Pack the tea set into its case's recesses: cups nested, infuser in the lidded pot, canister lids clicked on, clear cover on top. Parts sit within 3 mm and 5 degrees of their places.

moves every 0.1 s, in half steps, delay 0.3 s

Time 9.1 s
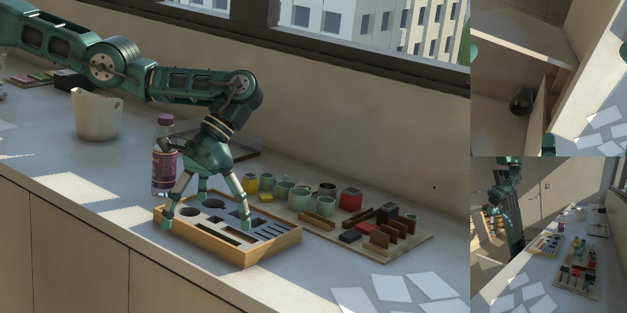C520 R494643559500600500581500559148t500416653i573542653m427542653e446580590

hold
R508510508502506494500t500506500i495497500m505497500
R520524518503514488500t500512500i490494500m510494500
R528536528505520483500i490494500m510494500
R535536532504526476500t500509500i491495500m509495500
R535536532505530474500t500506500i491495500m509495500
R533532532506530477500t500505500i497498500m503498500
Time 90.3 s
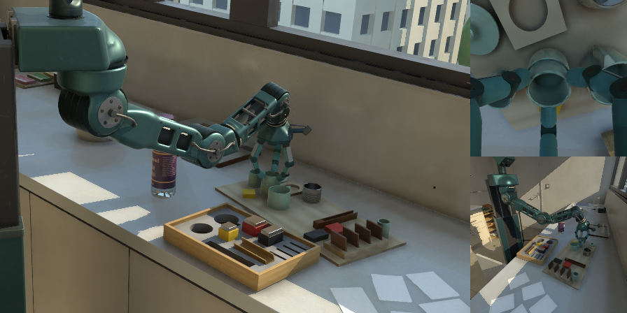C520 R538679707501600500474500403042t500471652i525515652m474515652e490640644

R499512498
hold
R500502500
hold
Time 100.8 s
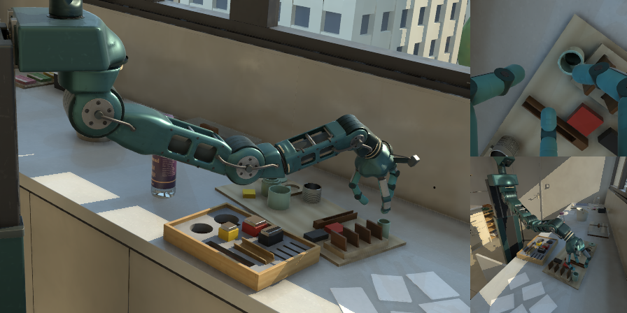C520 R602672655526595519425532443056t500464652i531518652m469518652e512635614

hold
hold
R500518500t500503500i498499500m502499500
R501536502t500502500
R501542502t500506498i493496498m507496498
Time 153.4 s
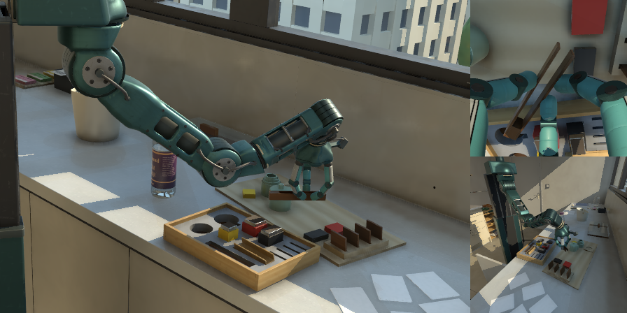C520 R552670651500600509500509400019t500478652i513508650m486508650e494643607

R430502415498538501500i501494500m499494499
R432500416498538501500i501494499m499494499
R433500418500538500500i501494499m499494499
R435502421500538500500i500494499m500493499
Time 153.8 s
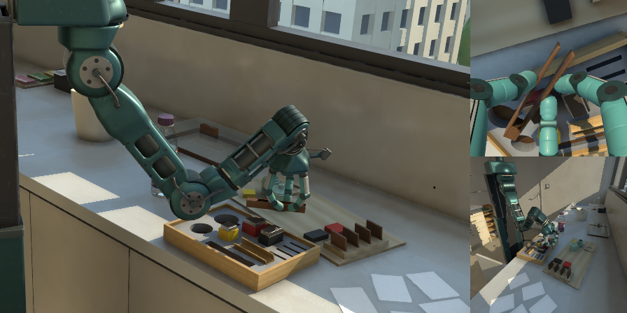C520 R538671633503600507475508404019t500478652i513508650m487508650e479656597

R438506424498538501500i501494499m500493499
R443514430498538501500i501494499m500493499
R450530435500534500500i501494500m500493499
R459542446501530502500i501494500m500493499
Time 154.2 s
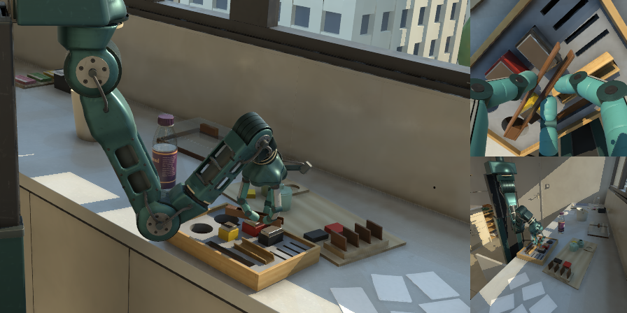C520 R525671618505600507452509412019t500478652i513508650m486508650e468662592

R468542461500522500500i501494499m500493498
R480530475500514500500i500494499m500493499
R491516489i500494499m500493499
R497504497498502501500i501494499m499494499
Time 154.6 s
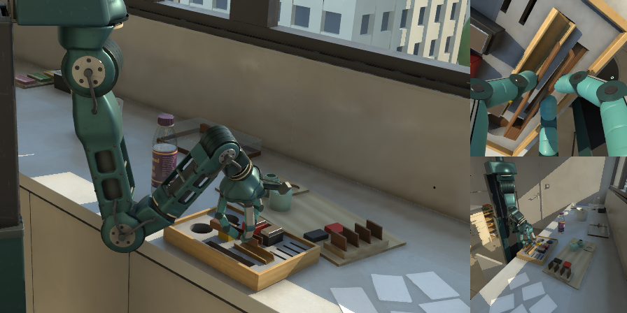C520 R513677603506600506430509429019t500478652i513508651m486508650e448667587

Ri501494499m500493499
Ri501494499m500493499
Ri501494499m500493499
Ri501494499m500493498
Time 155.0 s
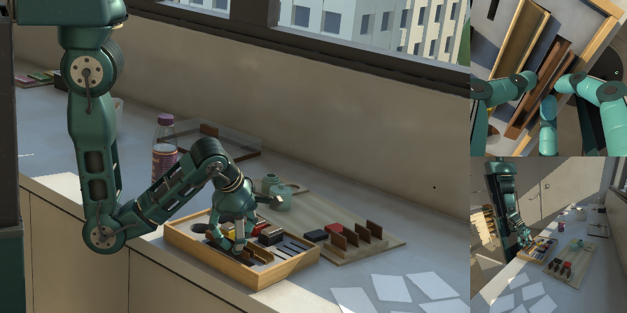C520 R511680601506600506427508432019t500478652i513508650m486508650e445667587

R501504502501498502500i501494499m500493498
R503510500505498503500i501494499m500493498
R503512500507496505500i501494499m499493499
R501512502507498505500i501494499m499493499
